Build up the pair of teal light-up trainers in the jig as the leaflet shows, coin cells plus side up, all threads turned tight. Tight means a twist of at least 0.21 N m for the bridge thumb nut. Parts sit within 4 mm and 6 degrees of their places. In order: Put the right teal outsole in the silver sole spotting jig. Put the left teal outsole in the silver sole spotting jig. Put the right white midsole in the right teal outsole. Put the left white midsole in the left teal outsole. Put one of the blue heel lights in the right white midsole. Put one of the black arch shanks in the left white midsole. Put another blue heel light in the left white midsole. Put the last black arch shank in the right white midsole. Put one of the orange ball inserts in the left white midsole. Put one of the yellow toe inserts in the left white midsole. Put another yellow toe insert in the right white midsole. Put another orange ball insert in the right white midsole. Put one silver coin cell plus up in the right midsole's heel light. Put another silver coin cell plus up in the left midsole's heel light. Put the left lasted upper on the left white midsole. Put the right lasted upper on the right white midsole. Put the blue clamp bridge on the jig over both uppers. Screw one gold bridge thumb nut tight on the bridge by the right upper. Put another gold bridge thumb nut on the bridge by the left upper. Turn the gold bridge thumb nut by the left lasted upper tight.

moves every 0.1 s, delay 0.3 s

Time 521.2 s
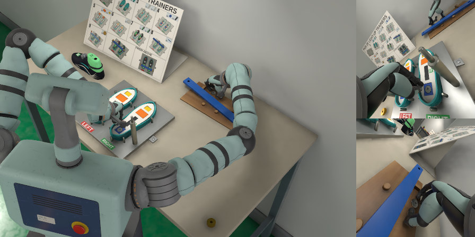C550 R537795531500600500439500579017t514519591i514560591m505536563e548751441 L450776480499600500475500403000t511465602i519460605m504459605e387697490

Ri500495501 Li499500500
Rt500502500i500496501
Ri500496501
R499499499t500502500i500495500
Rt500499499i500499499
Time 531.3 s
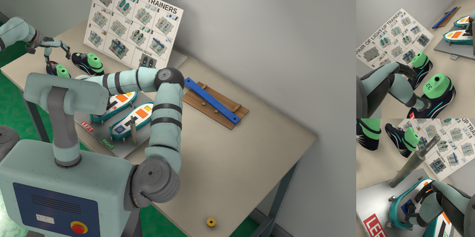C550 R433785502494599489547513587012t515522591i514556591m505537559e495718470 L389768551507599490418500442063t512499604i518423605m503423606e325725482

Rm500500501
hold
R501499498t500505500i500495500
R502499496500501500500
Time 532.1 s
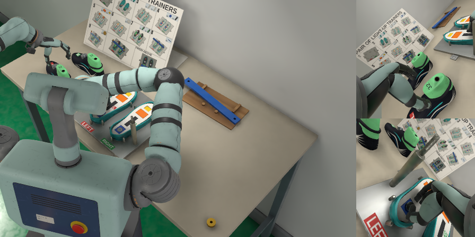C550 R433785501494599488548513587005t515527590i515552592m505536562e495717470 L389768551507599490418500442063t512499604i518423605m503423606e325725482

R501502499t500502500i500498500
R501504499t500503500
R501503499t500501499i500498499
R502500500t501505498i501494497m500500498
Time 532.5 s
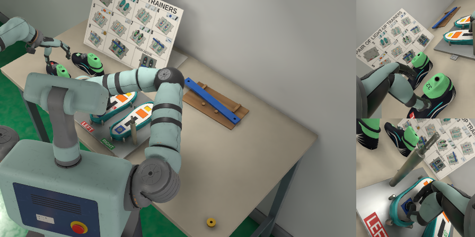C550 R433786501494599488548513587001t515528590i516547592m505536562e495718470 L389768551507599490418500442063t512499604i518423605m503423606e325725482

R501499500t500501500i500499500m500501500
R499499500t501504498i501497498m500500499
R498499498t499500501i499503501m500500501
R498499496i499503501
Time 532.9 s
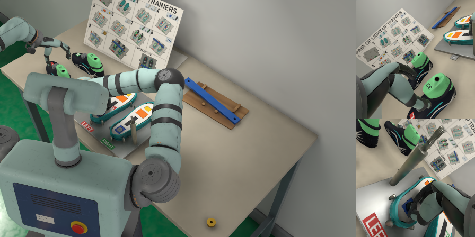C550 R434787501494599488548513587000t515532589i516544590m505536561e495719470 L389768551507599490418500442063t512499604i518423605m503423606e325725482

R500498496
R502498496t500499501
R504499497i500501501
R504499499
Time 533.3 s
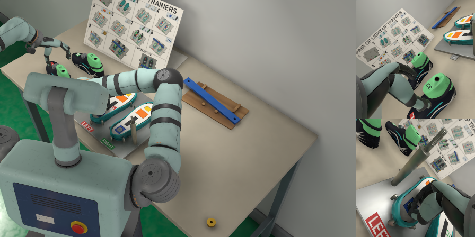C550 R433787501494599488548513587000t514532590i516547591m505536562e494718470 L389768551507599490418500442063t512499604i518423605m503423606e325725482

hold
R500498501i499502501
R499494501
R500487500i499503502
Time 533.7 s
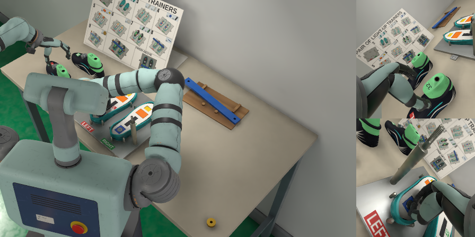C550 R434787500494599488548513587000t515532590i516546591m505536562e495718470 L389768551507599490418500442063t512499604i518423605m503423606e326725482

R501479499i500501500
R501472498i500499500
R500473498
R500479498
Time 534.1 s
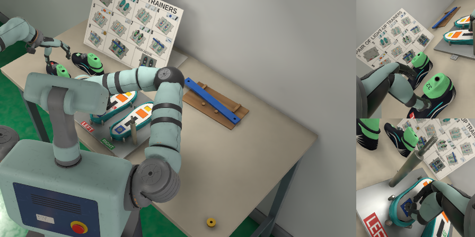C550 R433782501494599489548513587000t515532590i515549592m505536562e495715469 L389768551507599490418500442063t512499604i518423605m503423606e326725482

R501487499
hold
hold
hold
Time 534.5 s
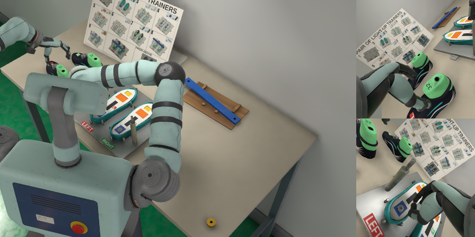C550 R433773501494599489548513587000t515531590i515547592m505536562e496709467 L389768551507599490418500442063t512499604i518423605m503423606e326725482

L497497498
L494497498500499500500
L493497497
L495498497500499501500
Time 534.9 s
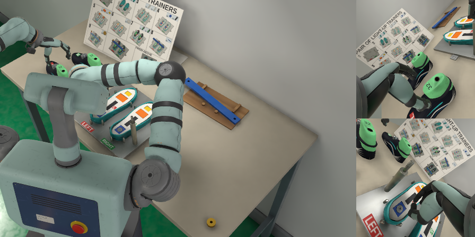C550 R433773501494599488548513587000t515531590i515547592m505536562e496709467 L388768551507599490418500442063t512499604i518423605m503423606e325725481

L497498498
hold
L501498499
hold
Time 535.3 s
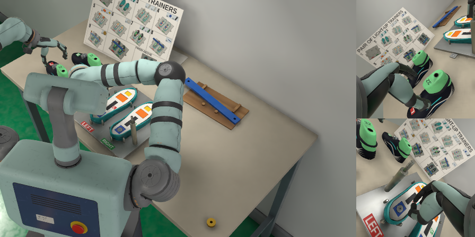C550 R433773501494599488548513587000t515531590i515547592m505536562e496709467 L386768550507599490419500441063t512499604i518423605m503423606e324724480

L501500499
L501507498
L501515498
L501524499
L501531499
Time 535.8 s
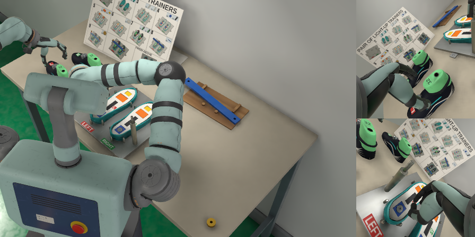C550 R433773501494599488548513587000t515531590i515547592m505536562e496709467 L386769550507599490419500441063t512499604i518423605m503423606e324725480

L501530498
L501524498e502509503
L501517498e503507504
L501512498e503507504
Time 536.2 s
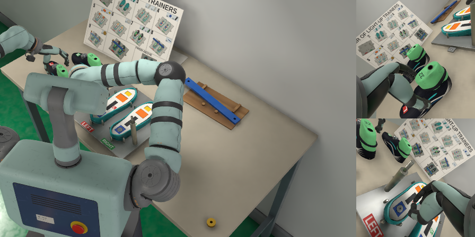C550 R433773501494599488548513587000t515531590i515547592m505536562e496709467 L386781550507599490419499441063t512499604i518423605m503423605e324730481

L501506499e503504503
L501500499
hold
hold
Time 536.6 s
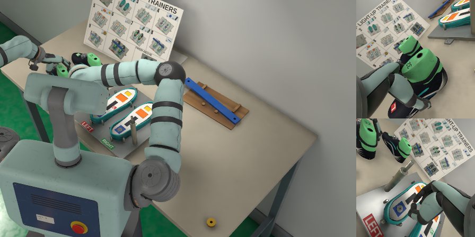C550 R433773501494599488548513587000t515531590i515547592m505536562e496709467 L386789550507599490419499441063t512499604i518423605m503423606e324732482

R510498497501501500500 Lt501495500i500504500m500503499
R522498495501503500500e519502498 Lt501493500i500506500m500505499
R536498493501505499500 Li500506500m500505500
R548498491502506499500 Lt500494500i500506500m500505500
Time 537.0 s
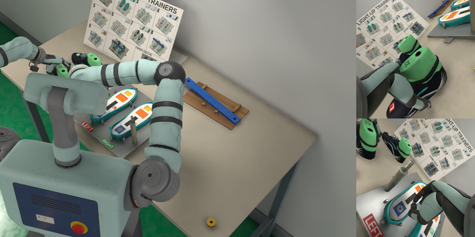C550 R435773501494599489549513587000t515531590i515547592m505536562e497709467 L386789550507599490419500441062t512498604i518424605m503424605e324732482

R554498489502507499500 Lt500494500i500506500m500505500
R557498489501508498500 Lt500495500i500501500m500499500
R558498489501508498500e544500478 Li500502500m500501500
R559498489501508498500e544504475 Lt501487499i500508500m500504500
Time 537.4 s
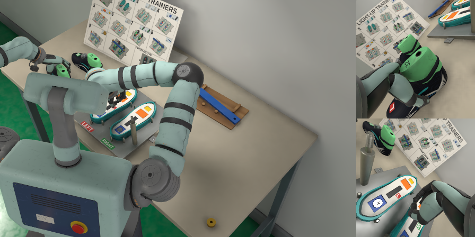C550 R454773497493600493556510582000t515531590i515547592m505536562e513706462 L386789550507599490419500441049t513491604i518431605m503429605e324732482

R560499489501508497500e542503471 Lt501478497i499515498m500509499
R559498489502508497500e539503468 Lt501476495i499517497m500510498
R558498489502508498500e537506465 Lt501475495i499518497m500510498
R559498489501508498500e536508461
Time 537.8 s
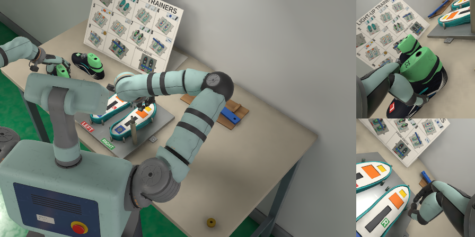C550 R480773493495600495566507575000t515531590i515547592m505536562e533706450 L386789550507599490419500441046t513489604i518432605m503430605e324732482

R559499489501508498500 Li500517497
R554498490501507497500
R533498493500505498500 Le501511502
R511498497500502499500 L501499499500500499500e499522500
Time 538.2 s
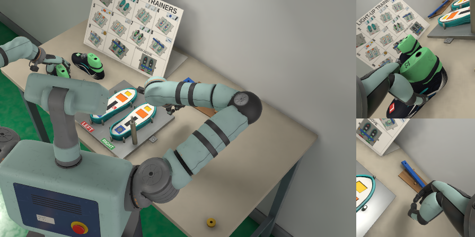C550 R506773488497600499574503567000t515531590i515547592m505536562e549709432 L386789550506599490419499441045t513489604i518432605m503430605e324732482

Le499527499
Le501528500
R500499499 Le502530500
Le504532500
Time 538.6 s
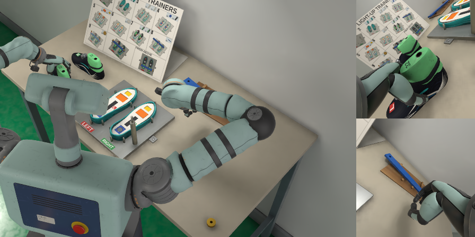C550 R514772487498600499577502564000t515531590i515547592m505536562e553710425 L387789550507599490419500441045t512489605i518433605m503430605e323739481

Le507533501
Le511534501
Lt502474494e514535501
Le518535502
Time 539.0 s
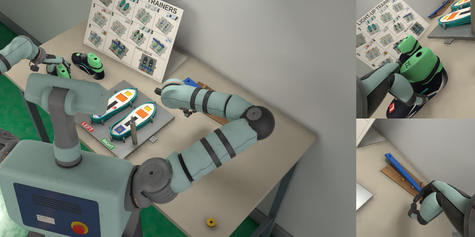C550 R514773487499600499577502564000t515531590i515547592m505536562e553710425 L386789550507599490419500441045t513489605i518433605m503430605e324752481

R504501498 L500496499e519530503
R520506496501503499500 L500487499e512512504
R532511494501505499500 L501474498e505493507
R524514494 L502458498
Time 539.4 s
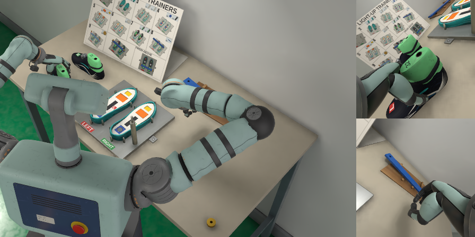C550 R515773487499600499577502564000t515531590i515547592m505536562e553711425 L386789550507599490420500441045t513489604i518432605m503430605e330767481

R510514496 L503445497
R502508498 L506441494500504500500
L512442490500510500500
R500499499 L523448482500518500500
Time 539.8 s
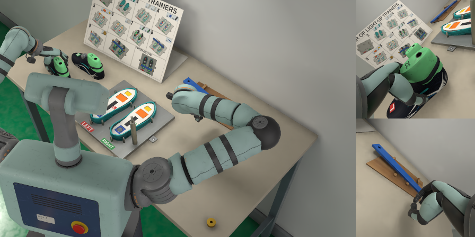C550 R524779485499600500580501561000t515531590i515547592m505536562e557714419 L386773550507599490419500441045t513489605i518432605m503430605e331759484

L532457473500524500500
L539469468500529500500
L543479465500533500500
L544484464500534500500e535494517
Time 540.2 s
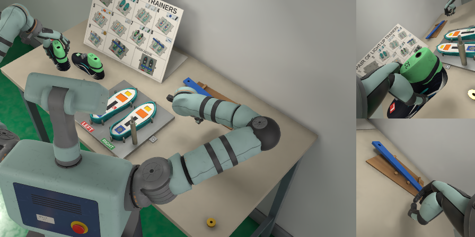C550 R524780485500600500580501560000t515531590i515547592m505536562e557715420 L395751542504599489407500463045t513489605i518432605m503430605e336746490

L545486464500534499500
L545488464499534499500
L544491463499534500500
L543500463500534500500
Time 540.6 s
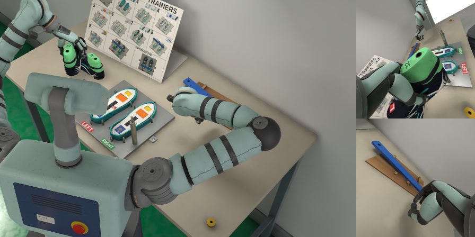C550 R524780485500600500580501561000t515531590i515547592m505536562e557715420 L414744527498599489401500512045t513489605i518432605m503430605e349742497

L541514466500531499500e533495506
L530532475499523499500e520507503
L518546483499515499500
L508551491500507499500
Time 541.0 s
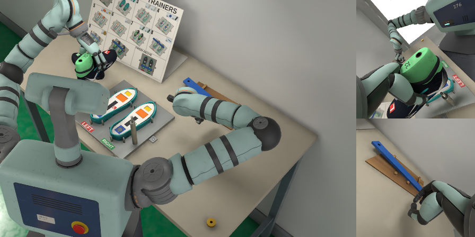C550 R525780485499600500580501561000t515531590i515547592m505536562e557715420 L433746512492599491419499559045t513489605i518432605m503430605e365738501

L501547497
L499534498t503474494
L499520498500500500500
L499507498
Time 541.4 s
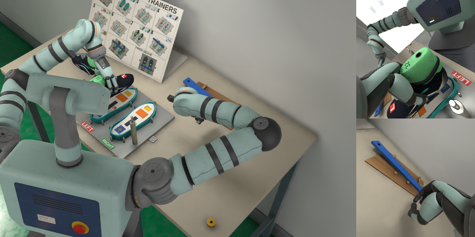C550 R525780485499600500580501561000t515531590i515547592m505536562e557715419 L438767508492599492428500570045t513489605i518432605m503430605e367752500

L499500499
hold
hold
hold
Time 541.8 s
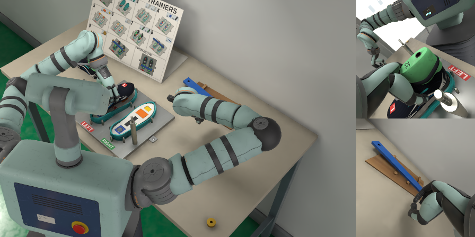C550 R525780485499600500580501561000t515531590i515547592m505536562e557715419 L438773508492599492428500570045t513489605i518432605m503430605e367756499

hold
R498498499
L498498499
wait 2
R499498499
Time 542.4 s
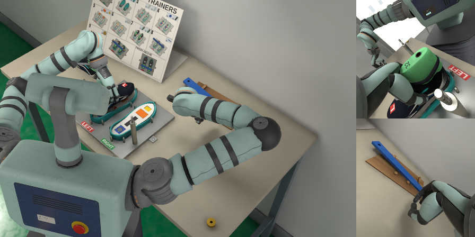C550 R524780485499600500580501561000t515531590i515547592m505536562e557715420 L438773508492599492428500570045t513489605i518432605m503430605e367756499

L499497498503500497500
L498497497506499495500
L498498496508499494500
L498499496507499494500
L499501498504500496500
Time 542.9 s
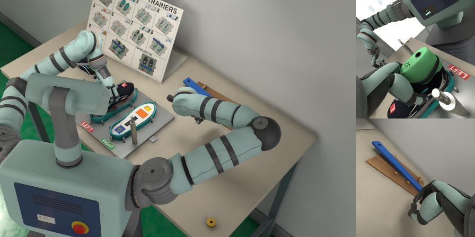C550 R524780485499600500580501561000t515531590i515547592m505536562e557715420 L438773508494600495428500569045t513489605i518432605m503430605e365758498

L499504499
L500505499498500501500
L500504499496500503500
L500504499496500505500
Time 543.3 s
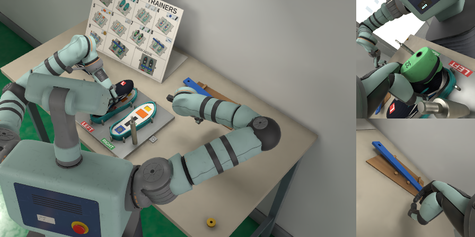C550 R524780485499600500580501561000t515531590i515547592m505536562e557715420 L438775507501600503427499569045t514489605i518432605m503430605e363762497

L500504500496500505500
L500503500496500504500
L500503500496500503500
L500501500498500502500
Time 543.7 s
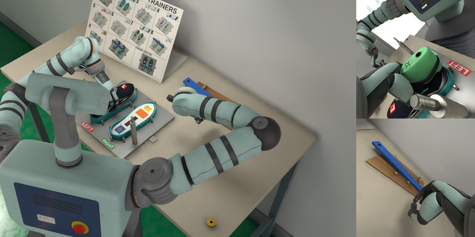C550 R524780485499600500580501561000t515531590i515547592m505536562e557715420 L438778507496600498427499569045t514489605i518432605m503430605e364761497

hold
hold
hold
Lt501474494i499517497m501509499
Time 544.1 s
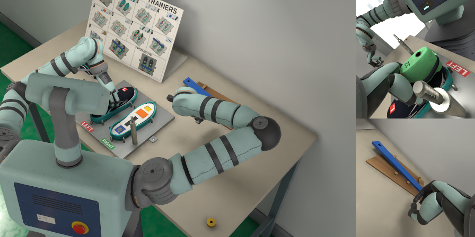C550 R524780485499600500580501561000t515531590i515547592m505536562e557715420 L438779507492599493428499569045t514489605i518432605m503430605e366760498

hold
L499499499
hold
hold
L499498499
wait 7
L499499499t500482497i499512499m500506499
L499500499t500495500i500503500m500502500
Lt500501500i500499500m500499500
Lt500501500i500499500m500499500
Lt500501500i500498500m500498500
L499498499t500502500i500498500m500497500
L499489499t500506500i500495500m500495500
